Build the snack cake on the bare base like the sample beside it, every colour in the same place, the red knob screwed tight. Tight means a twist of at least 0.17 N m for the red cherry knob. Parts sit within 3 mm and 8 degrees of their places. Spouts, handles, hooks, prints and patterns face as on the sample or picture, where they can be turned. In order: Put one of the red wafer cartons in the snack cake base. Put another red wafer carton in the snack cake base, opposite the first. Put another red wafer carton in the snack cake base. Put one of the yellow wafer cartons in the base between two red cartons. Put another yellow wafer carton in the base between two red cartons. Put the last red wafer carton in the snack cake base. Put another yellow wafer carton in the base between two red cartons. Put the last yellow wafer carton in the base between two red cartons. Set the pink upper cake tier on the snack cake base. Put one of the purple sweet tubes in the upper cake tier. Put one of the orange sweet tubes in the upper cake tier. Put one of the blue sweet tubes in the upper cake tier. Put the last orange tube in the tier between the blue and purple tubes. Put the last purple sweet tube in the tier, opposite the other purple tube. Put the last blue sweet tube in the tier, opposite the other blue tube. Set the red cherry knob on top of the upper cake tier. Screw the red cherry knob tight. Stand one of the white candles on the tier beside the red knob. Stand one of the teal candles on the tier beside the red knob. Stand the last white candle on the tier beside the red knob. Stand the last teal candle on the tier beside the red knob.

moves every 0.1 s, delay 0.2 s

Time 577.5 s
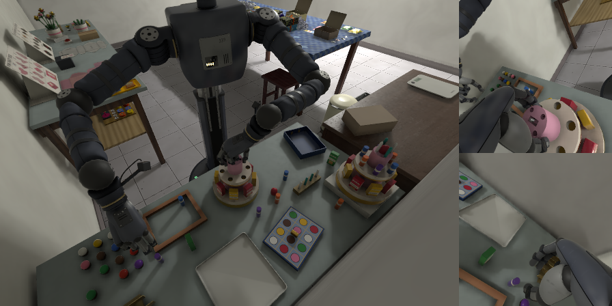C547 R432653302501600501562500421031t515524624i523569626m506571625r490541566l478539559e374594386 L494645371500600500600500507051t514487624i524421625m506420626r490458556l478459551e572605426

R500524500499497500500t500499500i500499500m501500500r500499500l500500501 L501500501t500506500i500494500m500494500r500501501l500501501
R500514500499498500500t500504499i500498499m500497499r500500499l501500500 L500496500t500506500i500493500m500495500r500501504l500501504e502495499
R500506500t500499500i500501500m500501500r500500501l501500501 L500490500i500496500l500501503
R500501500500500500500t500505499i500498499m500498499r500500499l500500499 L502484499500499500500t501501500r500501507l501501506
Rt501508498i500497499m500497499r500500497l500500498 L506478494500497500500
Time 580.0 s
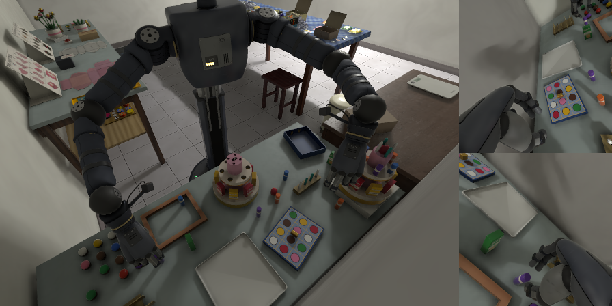C547 R432667300500600500568500426027t515526624i523567625m506568625r490540566l479539559e379600385 L573639341500600500543500590027t515474624i523432625m506432625r490460566l479461559e593595442

L526543507500485500500
L516542505500488499500
L508537503500491499500e497511503
L503528501500495500500
L501516500500497500500
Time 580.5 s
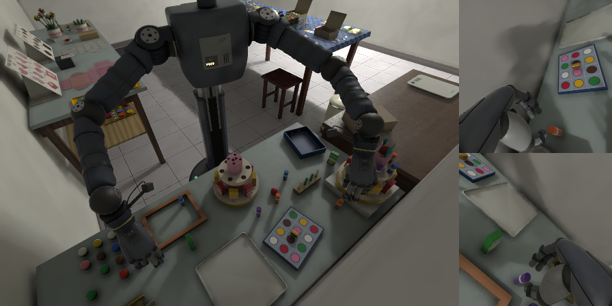C547 R432667300500600500568500426027t515526624i523567625m506568625r490540566l479539559e378600385 L588661344500600500516500599027t515474624i523432625m506432625r490460566l479461559e593603446

L500506500
hold
hold
hold
L500500500
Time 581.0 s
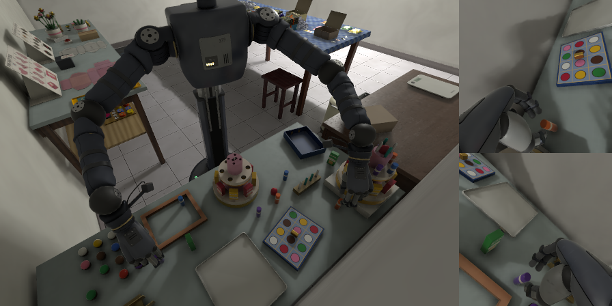C547 R431667300500600500568500426027t515526624i523567625m506568625r490540566l479539559e378600385 L588668344500600500512500599027t515474624i523432625m506432625r490460566l479461559e592605446

hold
R499500500
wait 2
R500503500
R500507500
R501511500e504501498
R500513500t500504500i500496500m500497500
R500511500t500505500i500495500m500496500
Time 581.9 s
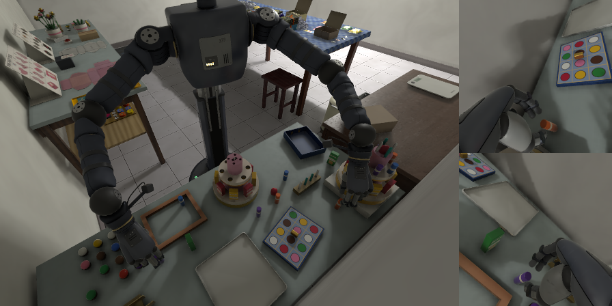C547 R431670300500600500568500426027t515526624i523567625m506568625r490540566l479539559e379600385 L588668344500600500512500599027t515474624i523432625m506432625r490460566l479461559e592605446

R500508501i500495500m500496500
R500505500t500504500i500495500m500496500
R500503500t500503500i500495500m500496500
Rt500503500i500495500m500496500
Rt500504500i500494500m500496500
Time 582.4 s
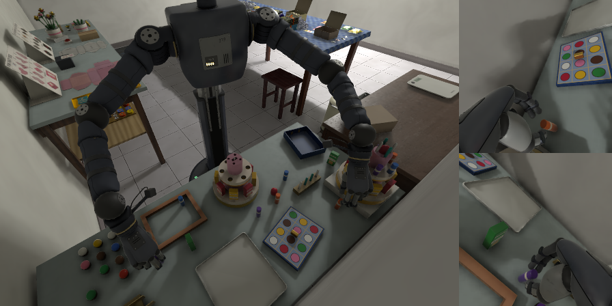C547 R431675300500600500568500426016t515531624i523561626m506563625r490540566l479539559e381602385 L588668344500600500512500599027t515474624i523432625m506432625r490460566l479461559e592605446

Rt500499500i500500499m500496500
Ri500501499m500495500
Rt501505499i499496499m500499500
Rt501512497i499493499m500499499r500501498l500500498
R500499500t500508498i500495499m500501499r500500497l501500497
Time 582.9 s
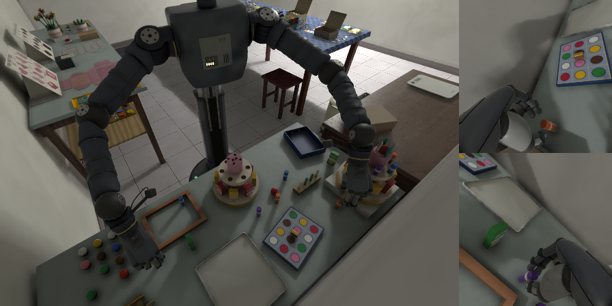C547 R431675300500600500568500426013t515531625i524559625m506558625r490540566l479539559e381602385 L588668344500600500512500599027t515474624i523432625m506432625r490460566l479461559e592605446

R500493500t500507498m500499498
R500485500t501508498i499494498m500497498r500500497l501501497
R501471501501499500500t502508498r500500497
R502460503501497499500l500500498
R506452506501496499500r500500497l500500498
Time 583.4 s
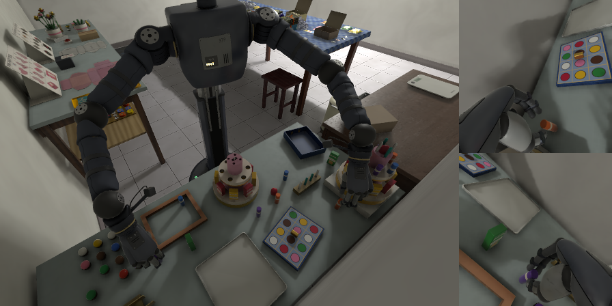C547 R431671300500600500568500427010t514533624i525558626m507559625r490540563l479539556e380601385 L588668344500600500512500599027t515474624i523432625m506432625r490460566l479461559e592605446

R510450511503496499500
R516452517503495499500t502509498r500501497l500501498
R522457523503495499500t502510497i498493498e493483500
R527465528503495499500t503511497m499496499e495486500
R532472533503494499500i498492497r499501499l500501499e498491499
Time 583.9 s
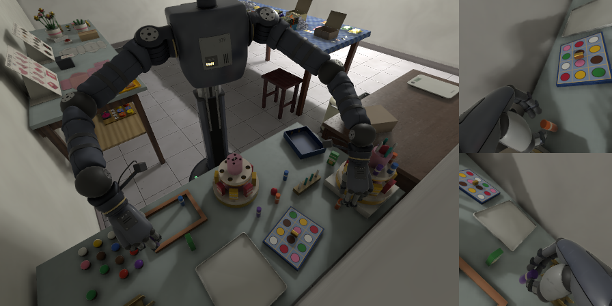C547 R438644306502600504574501432010t515533624i524558626m507559624r490541558l479540553e373590385 L588668344500600500512500599027t515474624i523432625m506432625r490460566l479461559e592605446

R534481535503494499500i498491497r499501499e501495498
R534488535504494499500l500501499e504499497
R530494531504495499500e506501496
R526498526502496499500r500501499e506501496
R525500526502496499500e506501496
